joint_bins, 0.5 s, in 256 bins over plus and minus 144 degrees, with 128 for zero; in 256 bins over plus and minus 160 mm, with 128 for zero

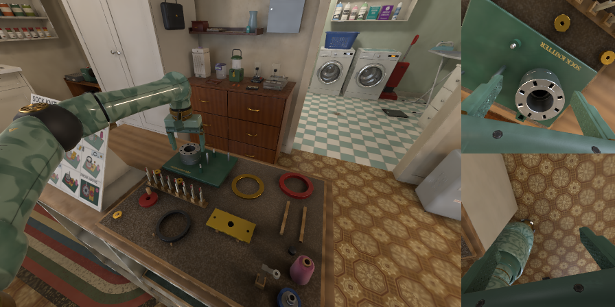R joints 145 76 -109 119 158 -132 93, 402 -363 232, -1 0 -100, 0 -100 0, 110. L joints 106 51 -90 73 127 -111 -104, 604 385 108, 1 0 -100, -32 95 -1, 94. Torso joints 221. Base. Camera 198 36 468, 73 33 -60, 41 -91 0

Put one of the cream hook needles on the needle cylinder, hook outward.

128 128 128 128 128 128 128 255 131 136 126 157 129 129 138 35 129 128 128 128
